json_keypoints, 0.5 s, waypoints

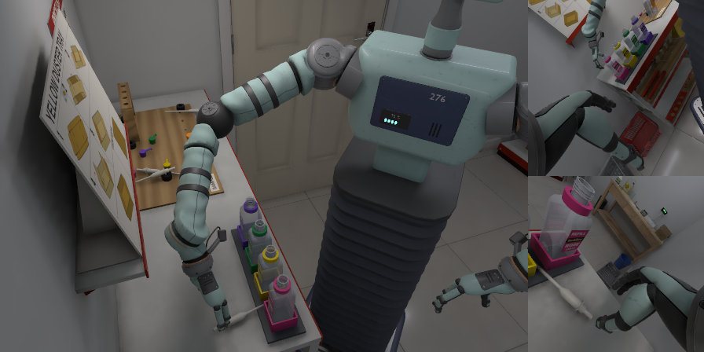R 548 -245 91, -1 0 -100, 55 84 -1, 51, tips 12 8 105, 18 71 105, 4 71 106. L 341 215 180, 0 0 -100, -50 87 0, 81, tips 13 10 103, 18 -89 104, 3 -90 105. Base. Camera 908 50 879, -68 -35 -65, -47 88 1
{"right": {"points": [548.7, -244.0, 211.0, 528.4, -274.2, 91.3, 567.2, -214.9, 90.7], "thumb": [12.4, 7.6, 104.5], "index": [18.1, 71.2, 105.5], "middle": [3.5, 71.1, 105.5]}, "left": {"points": [341.5, 215.0, 300.4, 316.1, 258.4, 180.4, 366.2, 171.2, 180.4], "thumb": [12.7, 10.3, 103.3], "index": [17.8, -89.0, 104.3], "middle": [3.5, -89.5, 105.2]}, "base": [0.0, 0.0, 0.000]}

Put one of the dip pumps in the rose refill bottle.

{"right": {"points": [543.6, -250.2, 212.0, 523.9, -279.9, 92.0, 562.8, -220.5, 91.9], "thumb": [12.6, 7.6, 104.5], "middle": [3.5, 71.3, 105.5]}, "left": {"points": [335.9, 208.3, 303.0, 311.2, 252.3, 183.1, 361.3, 165.1, 182.9]}, "base": [1.7, 0.7, 0.000]}
